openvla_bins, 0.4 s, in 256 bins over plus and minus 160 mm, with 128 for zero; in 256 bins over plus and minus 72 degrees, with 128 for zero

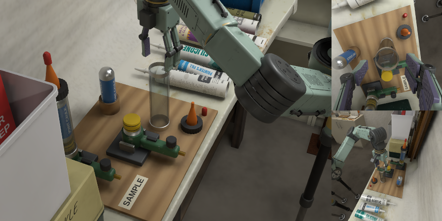R -16 -130 1105, 0 74 67, 77 43 -47, 68. Base. Camera 877, 0 -74 -67

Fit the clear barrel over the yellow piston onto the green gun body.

128 155 153 128 128 128 145 128 128 128
